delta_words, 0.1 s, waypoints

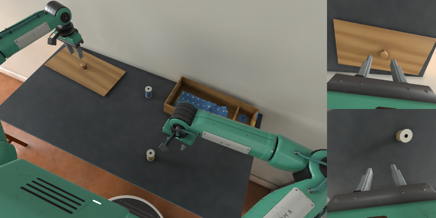R 86 747 298, -1 100 -1, -88 0 47, 46. L -379 715 728, 0 100 1, -87 0 49, 46. Base. Camera 1706, 4 85 52, 100 -5 0

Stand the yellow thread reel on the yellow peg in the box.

R left 76 up 8 near 24 cw 3 L right 1 down 1 tipaway 0 B500500500
